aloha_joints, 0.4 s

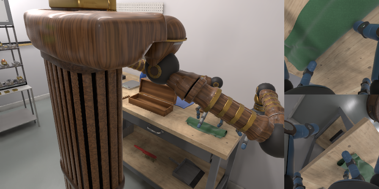R joints 75 67 -89 103 67 -95 -68, 616 -483 102, 0 0 -100, -7 100 0, 84, tips 0 -52 179, 146 0 158, 0 52 179, -146 0 158. L joints -5 66 -80 62 65 -87 -22, 699 -192 40, -1 0 -100, -6 100 0, 130, tips 0 75 179, 146 0 157, -1 -75 180, -146 0 158. Torso joints 464. Base. Camera -436 -684 724, 64 66 -40, 73 -69 3
[-0.079, 1.152, -1.395, 1.078, 1.126, -1.520, -0.380, 0.66, 0.000, 0.075, 0.179, 0.146, 0.000, 0.157, -0.001, -0.075, 0.180, -0.146, 0.000, 0.158, 1.318, 1.163, -1.562, 1.798, 1.170, -1.666, -1.187, 0.43, 0.000, -0.052, 0.179, 0.146, 0.000, 0.158, 0.000, 0.052, 0.179, -0.146, 0.000, 0.158, 0.464, 0.000, 0.000, 0.000]

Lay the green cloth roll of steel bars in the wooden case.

[-0.052, 1.174, -1.390, 1.170, 1.135, -1.573, -0.325, 0.66, 0.000, 0.075, 0.179, 0.146, 0.000, 0.157, -0.001, -0.075, 0.179, -0.146, 0.000, 0.158, 1.318, 1.163, -1.561, 1.799, 1.171, -1.666, -1.187, 0.43, 0.000, -0.052, 0.179, 0.145, 0.000, 0.158, 0.000, 0.052, 0.178, -0.146, 0.000, 0.158, 0.464, 0.000, 0.000, 0.000]
